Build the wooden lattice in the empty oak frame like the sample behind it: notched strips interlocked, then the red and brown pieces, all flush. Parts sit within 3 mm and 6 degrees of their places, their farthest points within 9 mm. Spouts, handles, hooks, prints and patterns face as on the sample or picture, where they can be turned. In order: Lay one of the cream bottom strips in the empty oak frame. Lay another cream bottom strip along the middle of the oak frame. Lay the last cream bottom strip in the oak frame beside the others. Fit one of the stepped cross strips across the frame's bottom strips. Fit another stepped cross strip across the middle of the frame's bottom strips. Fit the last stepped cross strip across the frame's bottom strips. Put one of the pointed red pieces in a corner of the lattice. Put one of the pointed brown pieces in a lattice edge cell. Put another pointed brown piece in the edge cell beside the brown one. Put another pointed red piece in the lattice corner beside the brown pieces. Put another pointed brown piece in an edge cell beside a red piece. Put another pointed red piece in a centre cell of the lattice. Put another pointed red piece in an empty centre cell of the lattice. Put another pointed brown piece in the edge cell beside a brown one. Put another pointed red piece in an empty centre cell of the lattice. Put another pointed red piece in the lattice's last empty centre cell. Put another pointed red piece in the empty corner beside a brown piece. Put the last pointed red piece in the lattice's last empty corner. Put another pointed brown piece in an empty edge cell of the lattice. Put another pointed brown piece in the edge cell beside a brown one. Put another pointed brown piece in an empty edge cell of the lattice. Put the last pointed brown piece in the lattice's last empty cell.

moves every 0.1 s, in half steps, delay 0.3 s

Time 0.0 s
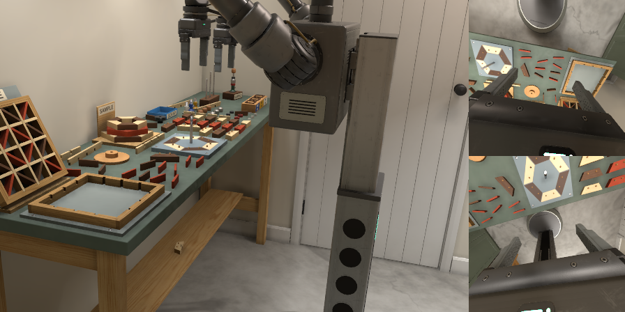C518 R495557648500600500534500594110e524473703 L475549586500600500466500406110e462473524

hold
B500500498
B500500492
B500500482
B500500473
R502500503 B500500465
B500500458
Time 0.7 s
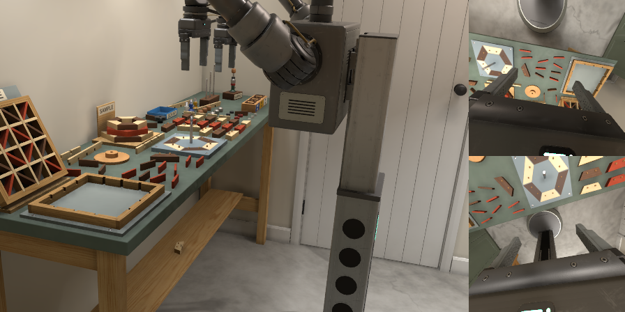C518 R496557649500600500535500594110e525473703 L475549587500600500465500407110e462473525

L501500502 B500500450
L501500502 B500500443
R501500502 B500500437
B500500432
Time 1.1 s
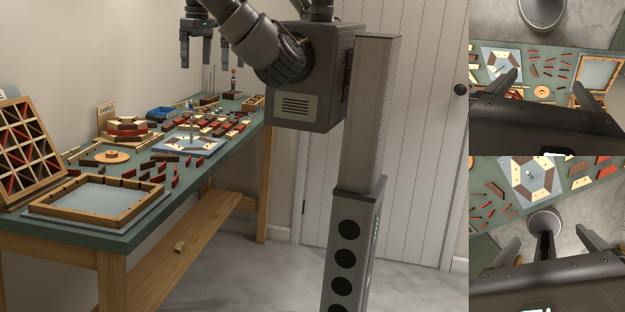C518 R503557657500600500545500589110e536473707 L475549598500600500454500411110e456473537

B500500428
R503500501 B500500424
B500500421
B500500420
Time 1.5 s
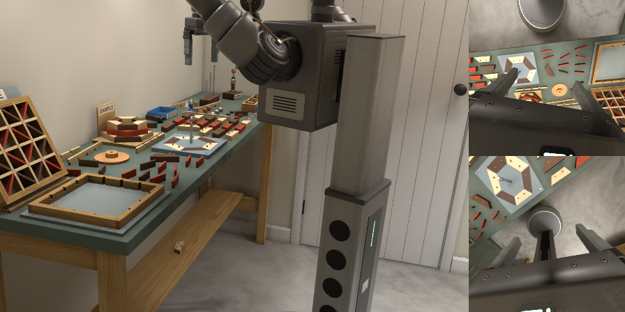C518 R518557669500600500562500578110e559473712 L479549617500600500438500422110e448473559

B500500418
B500500417
B500500418
B500500419
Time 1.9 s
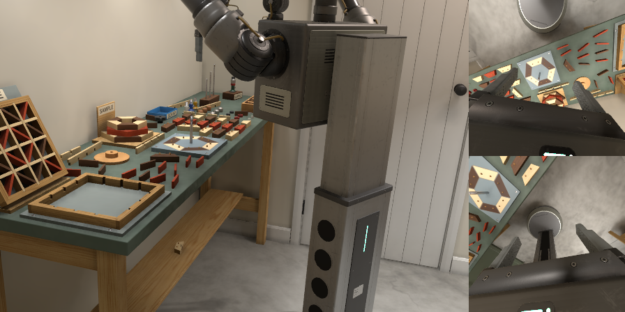C518 R539557680500600500579500561110e589473711 L489549638500600500421500439110e445473589

L502498499 B500500423
B500500425
B500500431
B500500437
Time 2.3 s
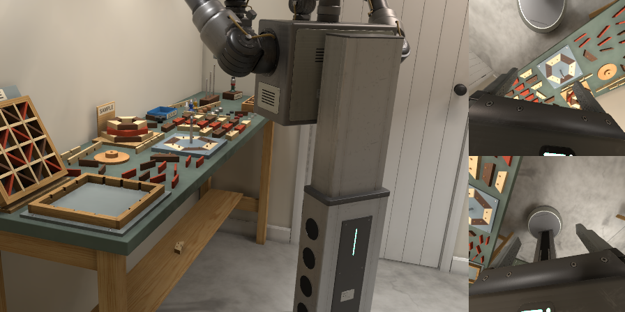C518 R562558685500600500592500540110e618473703 L504549657500600500408500460110e449473620

B500500442
B500500448
B500500455
B500500463
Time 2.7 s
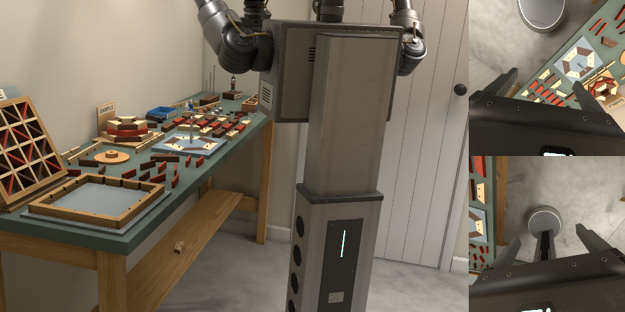C518 R582557685500600500598500521110e642473691 L519549670500600500402500480110e459473645

L497500499 B500500472
R497498499 B500500480
B500500488
R496500500 B501500494
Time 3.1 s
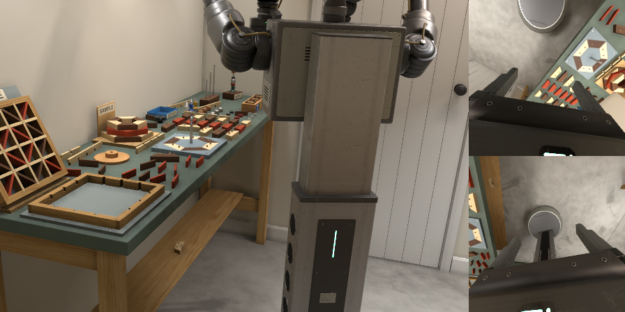C518 R595557682500600500600500508110e655473680 L530549676500600500400500492110e468473661

B505500490
B510500476
B516499460
R508502505 L506502506 B522499447
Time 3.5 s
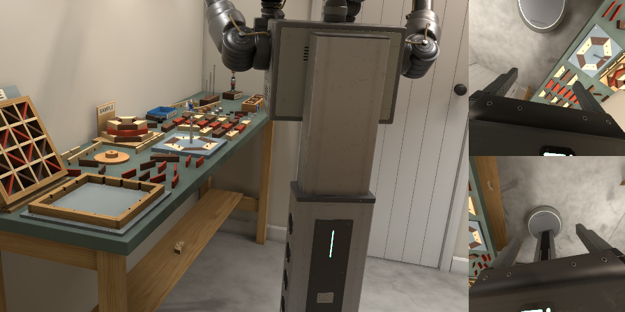C518 R597557682500600500600500505110e659473676 L533549677500600500400500496110e471473665

B526499438
B528498432
B530498428
L501498497 B530498429
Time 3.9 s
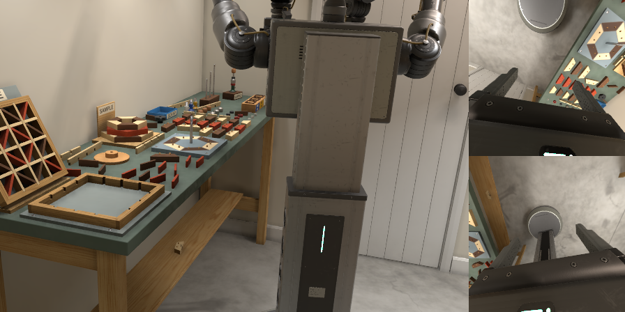C518 R609557685500600500600500492110e668473673 L544549689500600500400500509110e480473682

B529498432
B526498437
B522499446
B518499458
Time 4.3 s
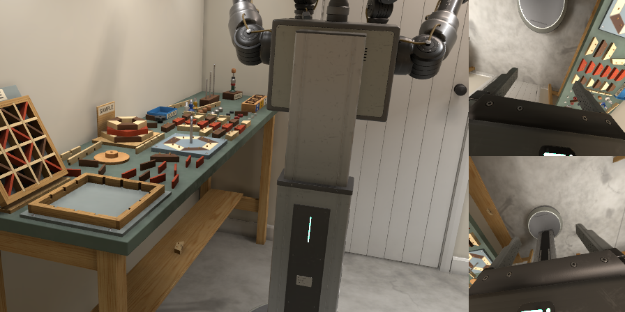C518 R630557688500600500596500470110e684473663 L568549706500600500405500530110e502473712

B512499471
B506499485
R494498499 L493500497
hold
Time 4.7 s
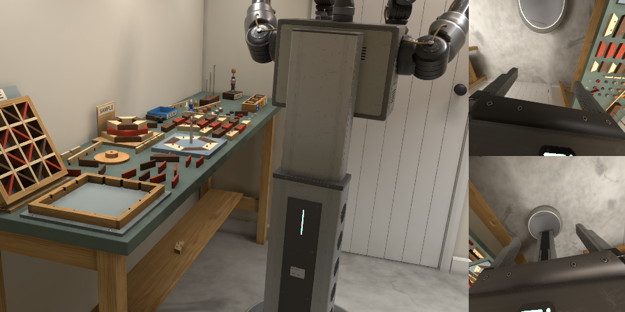C518 R645558687500600500590500456110e696473653 L586549714500600500410500544110e524473732

hold
hold
hold
B500500500
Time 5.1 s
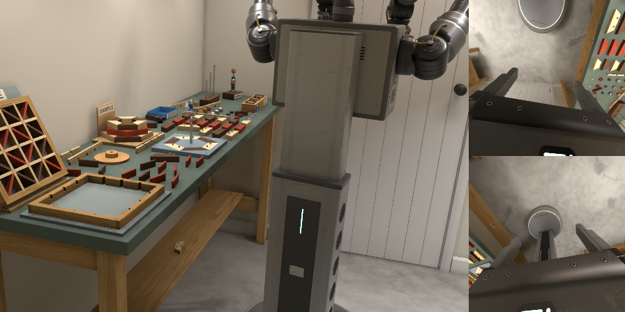C518 R646557687500600500589500455110e697473652 L587549714500600500411500545110e528473735

L500500500499498498500
L498504501496494498500
L498508504492488495500
L498512508487482491500e478538529
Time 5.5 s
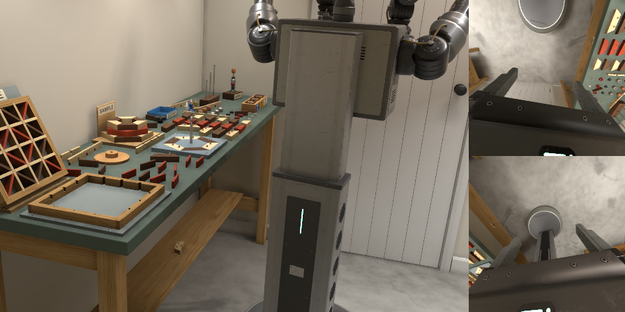C518 R646557687500600500589500455110e697473652 L588549715500600500411500545110e528473735

L499516513484474489500e466552539
L496520517481468489500e458562542
L493524519478460488500e448570541
L490530521474454489500e439584542
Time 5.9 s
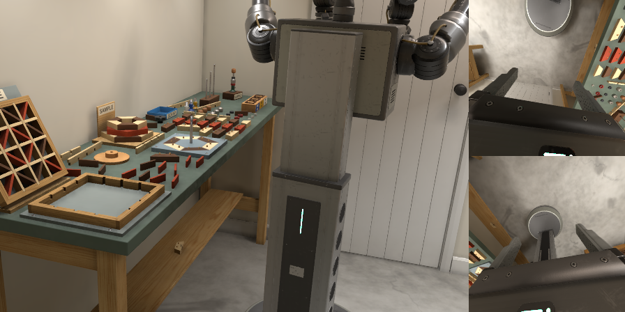C518 R646557687500600500589500455110e697473652 L587551715505600494407507536110e525477738

L484534527469446489500e428594537
L478538533467440490500e419602529
L471544536466434491500e408606516
L461552539463426495500e401612505
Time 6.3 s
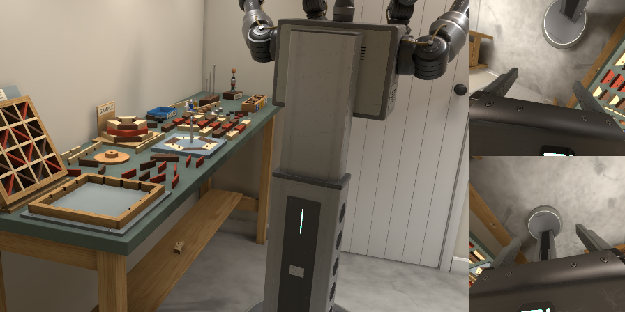C518 R646557687500600500589500455110e697473652 L586556720517597480402518505110e515492746

L449556543461422499500e395612489
L438562545460418504500e393604474
L427568545459414507500e387594454
L411572543458410513500e385578436
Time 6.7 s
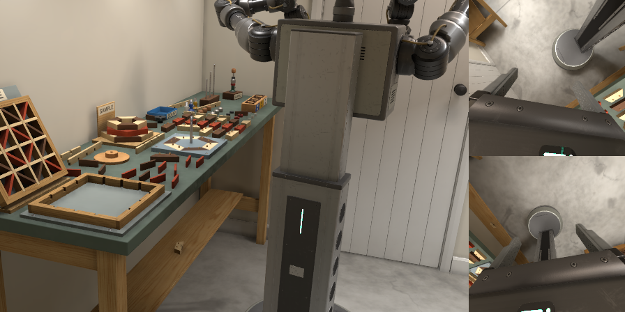C518 R646557687500600500589500455110e697473652 L579566727534589469413518454110e496513750

L396572538461408518500e386560423
L384570530464408521500e390542411
L372568523464408526500e399520403
L362562515466410529500e409496399
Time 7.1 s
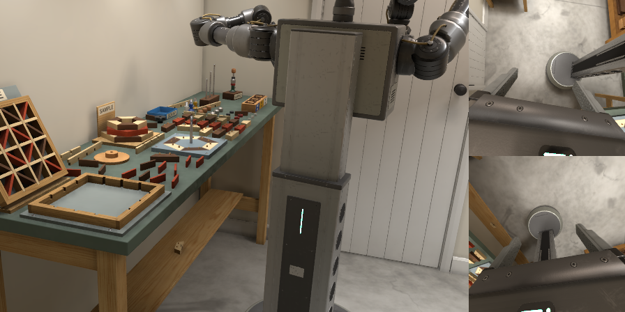C518 R646557687500600500589500455110e697473652 L563580736549582470457492410110e474533741

L355554508470412531500
L354542499476418532500
Re502500499 L354530494480420535500e446450406
L358516490483426537500e459432415
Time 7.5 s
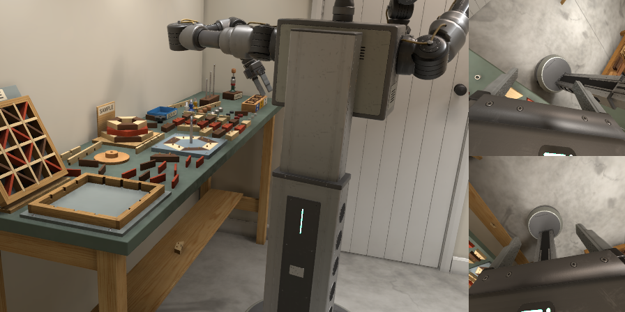C518 R646557687500600500589500455110e697473652 L536593741549585481523467409110e453537722

L363504486486432538500e474424426
L373494484492438536500e487424435
L387486483495444532500e494428442
L399480484496452531500e502428456
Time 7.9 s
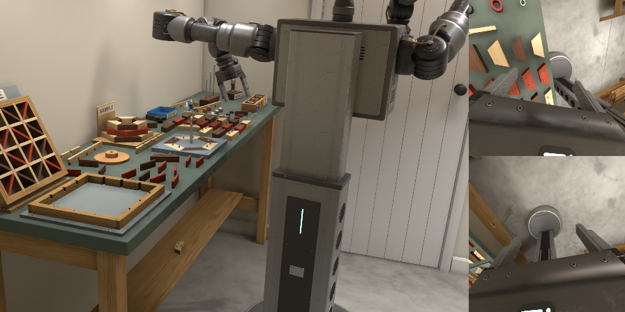C518 R646557687500600500589500455110e697473652 L506599739535593493574468441110e441528702

L413476487497460528500e507434467
L429474489499466524500e513440475
L444476491501474521500e513448480
L458480494501480516500e510462486
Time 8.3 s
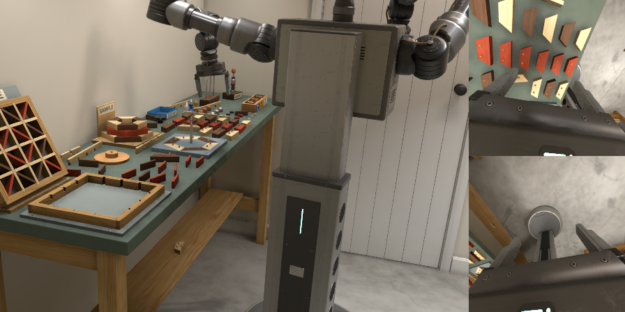C518 R646557687500600500589500455110e697473652 L484596736515599498596485475110e439512689

L471484495500486512500e507476493
L484492498e505486497
Le502494499
L500500500
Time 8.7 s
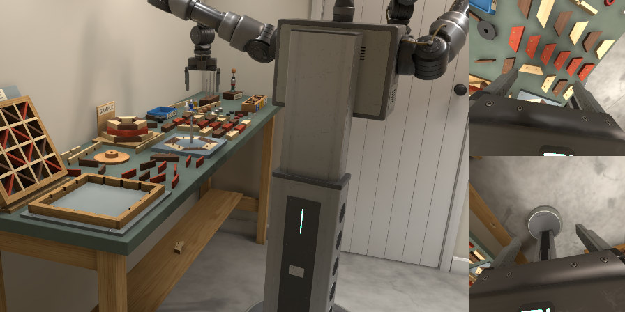C518 R646557687500600500589500455110e697473652 L473591734502600500600498493110e442502685

hold
hold
L505502526500478500460e511492524
L509504554500452500460e518494550
L510506579500434500460e527494571
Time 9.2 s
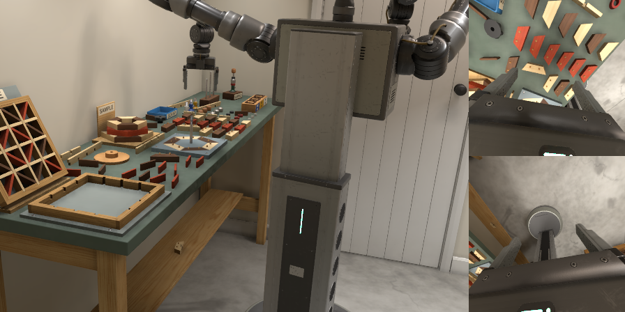C518 R646557687500600500589500455110e697473652 L472590734500600500600500495110e442500685

L512508592501424502460e530500580
L512510597501418502460e533510584
L514508596502418499460e530524580
L514506596502418499460e534526578
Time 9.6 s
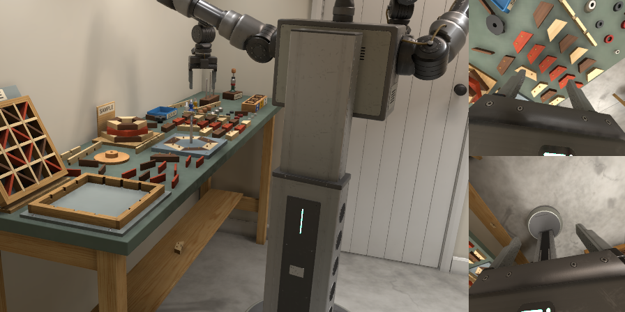C518 R646557687500600500589500455110e697473652 L473591746500600500596500529074e446499693

L513508594501418502467
L512518585501420502500
L512532571503430501500
L507560548503456501500
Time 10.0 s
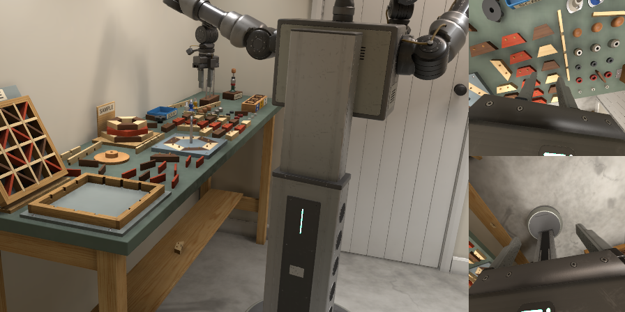C518 R646557687500600500589500455110e697473652 L475593765500600500564500577032e452502710

L503586527
L500598512
L499590503
L500564500
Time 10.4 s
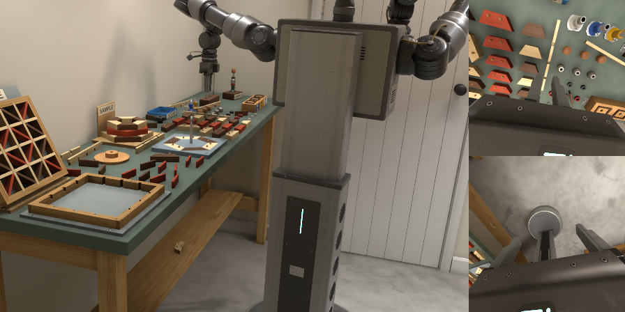C518 R646557687500600500589500455110e697473652 L477602778499600500528501596020e460506723

L501540497
L502518499
hold
L500500500
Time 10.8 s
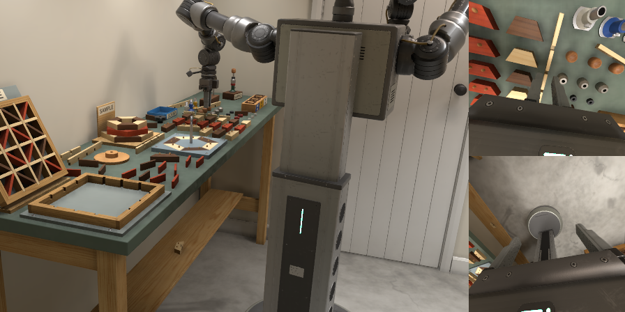C518 R646557687500600500589500455110e697473652 L477618779499600500528500596020e462514729

hold
hold
L500508500
L500518500
L497530499
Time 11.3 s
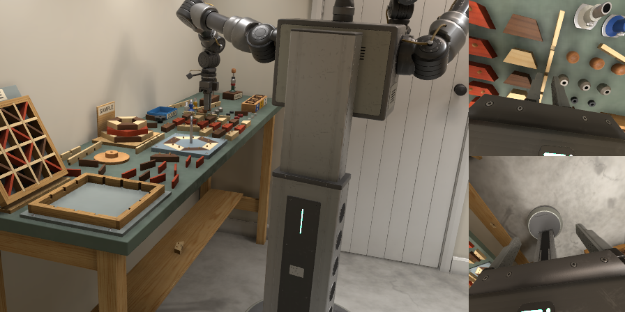C518 R646557687500600500589500455110e697473652 L477620779499600500528500596020e463515729

L497538499
L498534501499500498500
L500526500
L500512500
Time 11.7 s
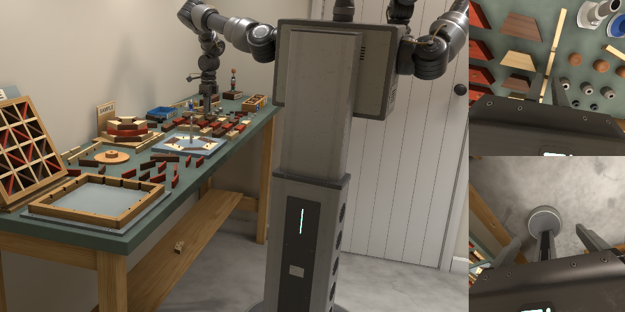C518 R646557687500600500589500455110e697473652 L477624779499600500528500596020e463517730

hold
hold
L500500500500500500480
hold
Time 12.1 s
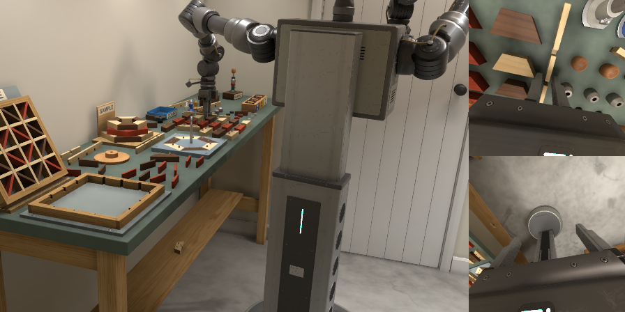C518 R646557687500600500589500455110e697473652 L477629779500600500528500596020e465519732

hold
hold
hold
hold
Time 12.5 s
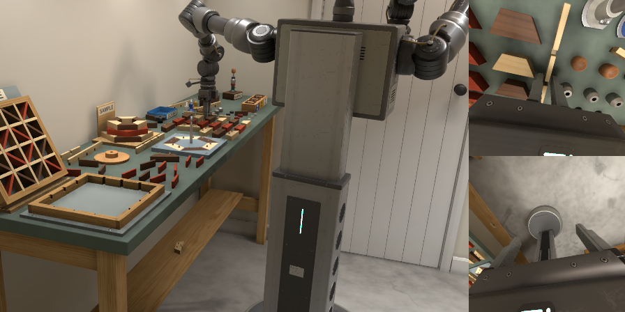C518 R646557687500600500589500455110e697473652 L477629779500600500528500596009e465519732

L501494497
L502468499
L500436500
L500406500
L501392497
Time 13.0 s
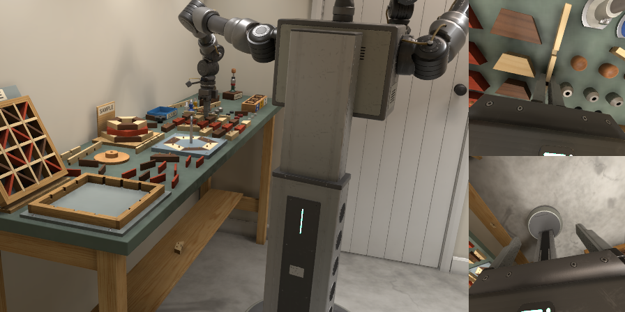C518 R646557687500600500589500455110e697473652 L477628779500600499528501596007e464519732

L502384499
L500388496
L488410482500490500500
L474432464500480500500
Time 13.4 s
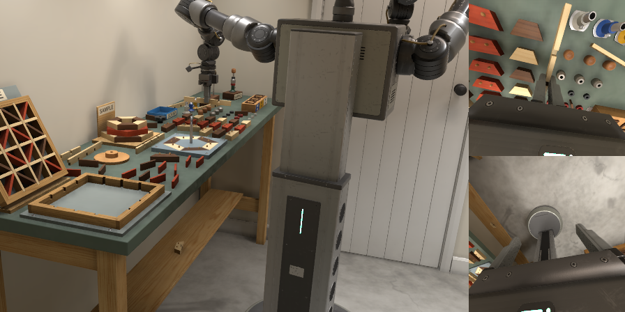C518 R646557687500600500589500455110e697473652 L477609779500600500528500596007e461511727

L459464443498470501500e463482443
L451486432498464501500e464480437
L448498424498460501500e459488429
L450500425500460500500e460492426
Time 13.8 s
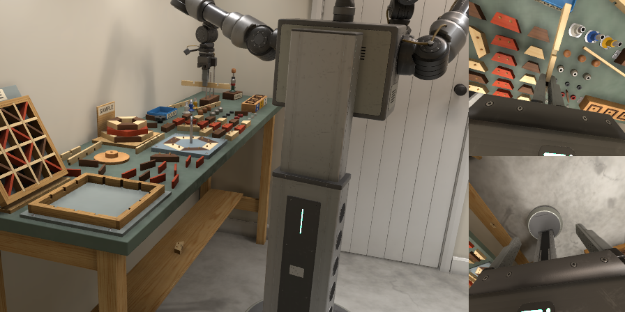C518 R646557687500600500589500455110e697473652 L474592774500600501520499598007e458504719

L450498425500460500500e464490426
L448498424498460501500
L447500422498460501500
L448500424500460500500
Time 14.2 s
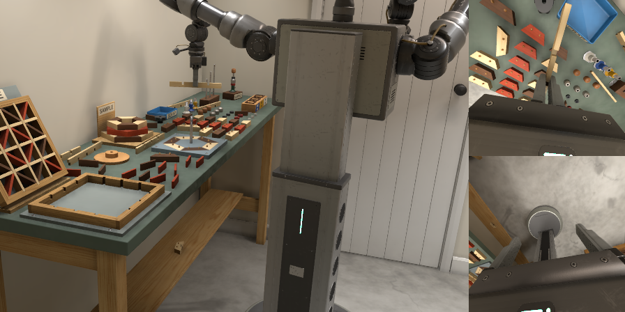C518 R646557687500600500589500455110e697473652 L463591759500600501492499600007e450501705

L448500424500460500500
L451498427500460500500
L460498442499464498500
L471498459499470498500
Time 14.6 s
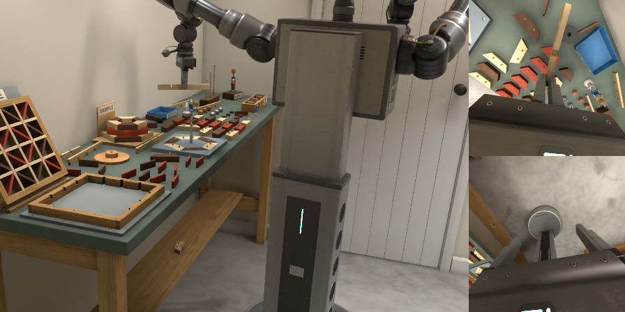C518 R646557687500600500589500455110e697473652 L453591744500600501464499593007e445498689

L478500469498482501500
L482502476
L489500483
L496500493500500500500
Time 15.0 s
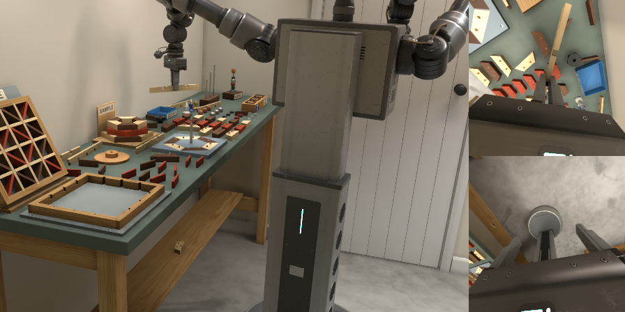C518 R646557687500600500589500455110e697473652 L446591733501600500443500582007e443495677

hold
L501500502
hold
hold
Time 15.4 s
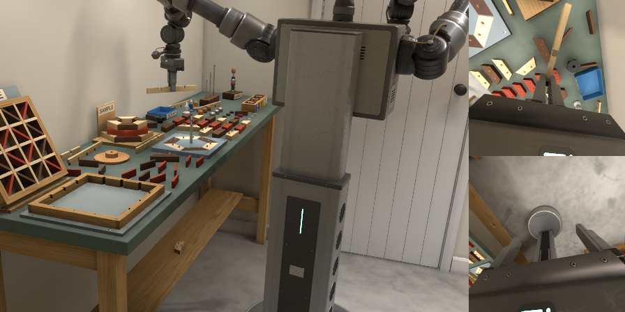C518 R646557687500600500589500455110e697473652 L443591730500600500442500582007e443494674

B500500501
B500500509
B500500523
R498500501 L499500498 B500500540
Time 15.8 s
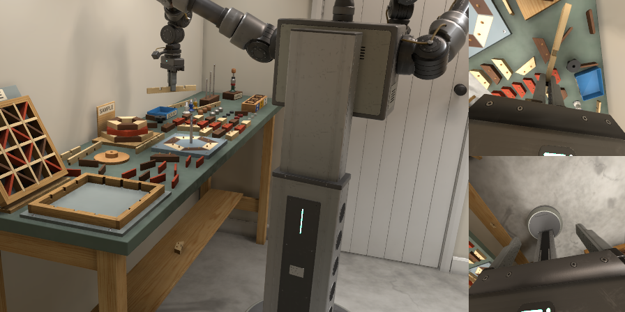C518 R646557687500600500589500455110e697473652 L444592730500600500442500582007e443494674

L496500498 B500500554
L495500496 B500500564
B500500568
R499500498 B500500568
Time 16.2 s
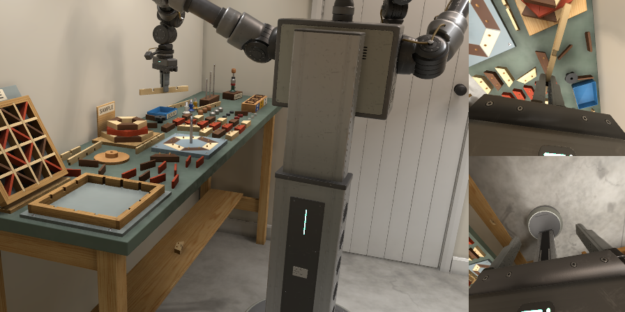C518 R640558692500600500593500463110e695473659 L435591718500600500436500577007e440494666

B500500564
B500500555
B500500542
R503500501 L501500502 B500500527
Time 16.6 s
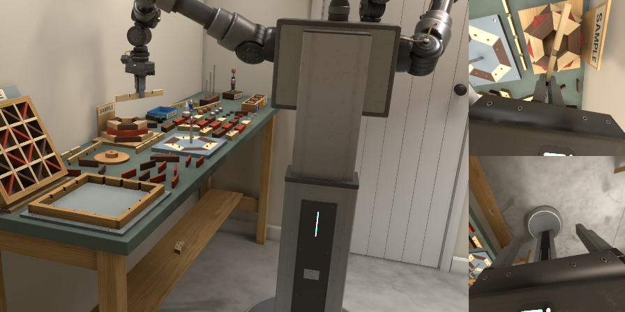C518 R623557703500600500598500482110e684473682 L417591687500600500421500562007e433494637

B499500513
R506500501 L503498505 B492500512
R504500500 B478500525
R500498493 L500498493 B463499544
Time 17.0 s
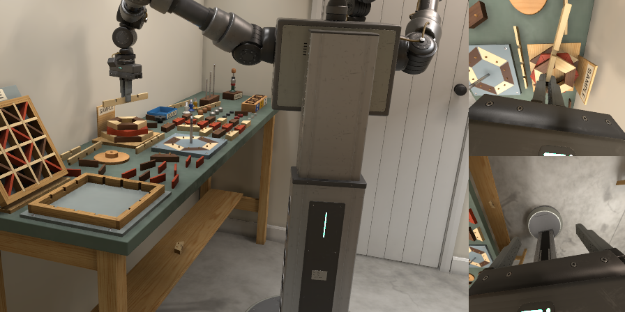C518 R613557708500600500600500494110e674473696 L410592668500600500415500553007e432494617

B454498557
R493492481 B450497562
L500500493 B452497558
B460498547
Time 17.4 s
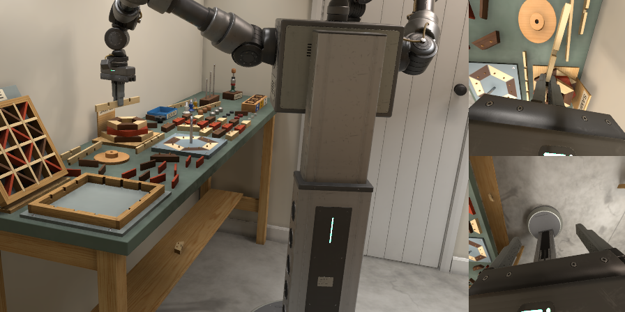C518 R605558701500600499600500503110e668473694 L407591643500600499410500544007e432494599

B474499530
R506504513 L503496512 B489500512
R503504512 L500500514
hold
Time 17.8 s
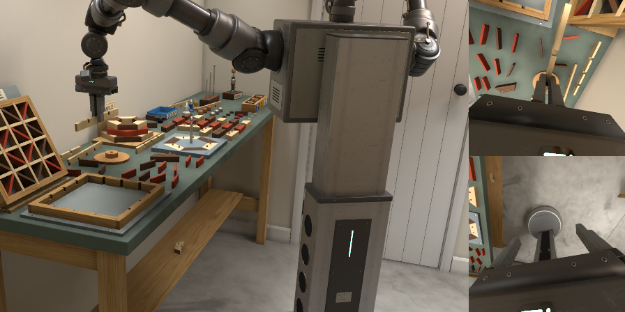C518 R591557682500600501598500519110e653473688 L405592592500600501404500529007e438494552

hold
hold
hold
hold
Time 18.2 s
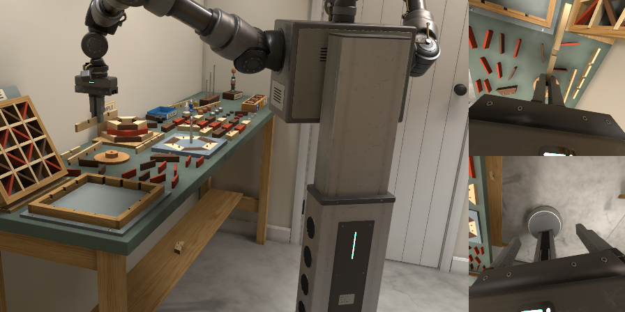C518 R591558684500600500598500520110e652473687 L405592592500600499404500528007e439494547

hold
hold
L502512470
L504524436
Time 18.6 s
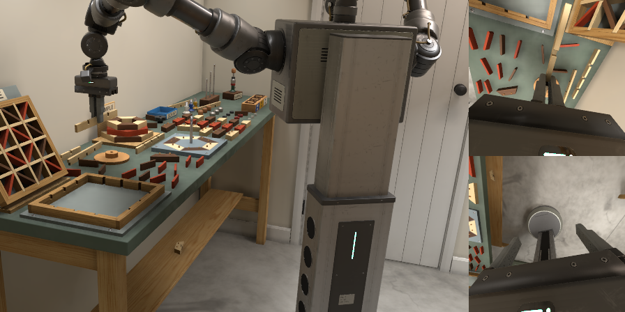C518 R591557682500600500598500520110e652473687 L405591591500600500404500528007e439494547

L506534406502500499500
L505538397
L506542391503502501500
L504544392
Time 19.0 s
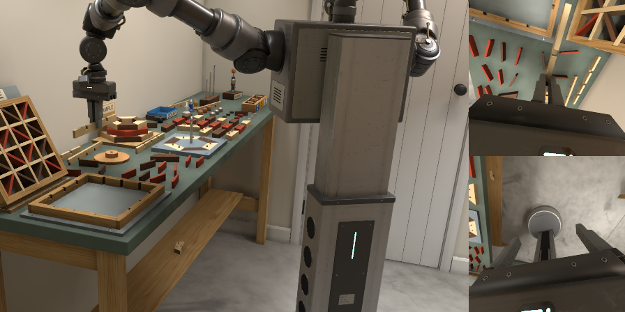C518 R591557683500600500598500520110e652473687 L406595583500600500404500528007e441494544

L504542392
L506542391500500500500
L506540399502500499500
L505538409
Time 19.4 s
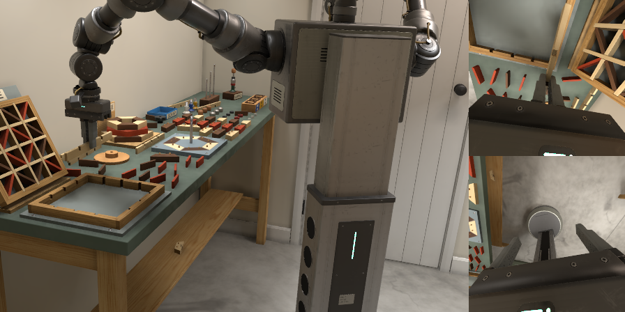C518 R591557683500600500598500520110e652473687 L407604561500600502404500529007e448496534

L504538426
L504538447
L500534471
L500530488
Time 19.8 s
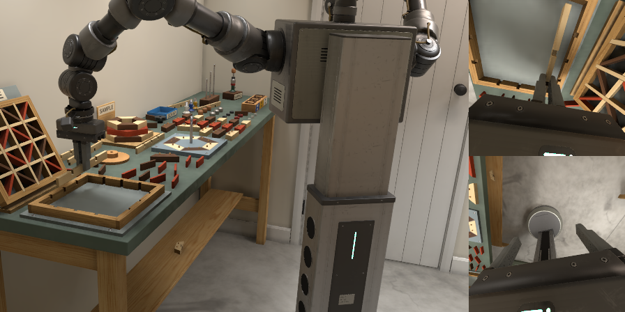C518 R591557683500600500598500520110e652473687 L408612541501600503404500529007e453500527

L501518497
L502508499500500500500
hold
hold
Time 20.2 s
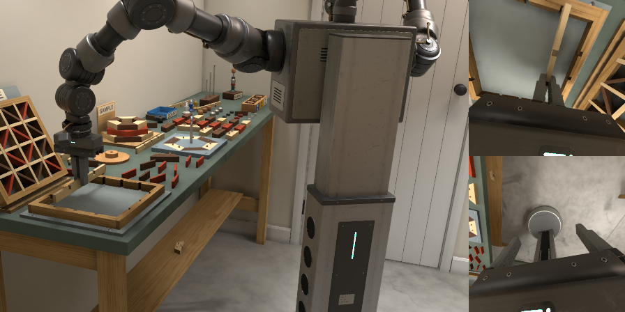C518 R591557683500600500598500520110e652473687 L408619536501600503404500529007e452505524

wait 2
L499500498
L500500496501502497500
hold
L502504499
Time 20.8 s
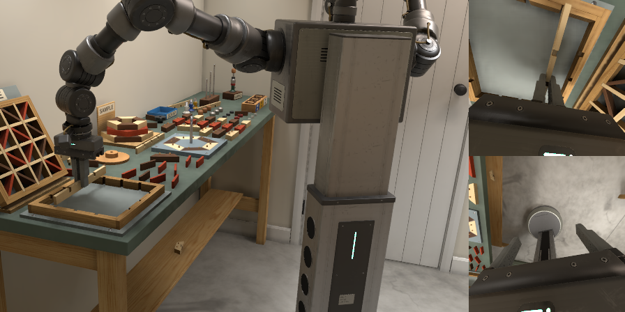C518 R591557683500600500598500520110e652473687 L408619536501600503404500529007e452505524

L503506501
L504506500
L504504500
L503506498500500500500
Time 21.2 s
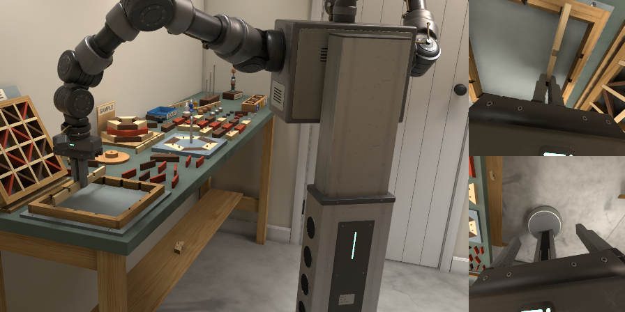C518 R591557683500600500598500520110e652473687 L408620535502600503405501530007e452506525

L498506497498500501500
L498504497
L497502499498500501500
L496502500498498501500
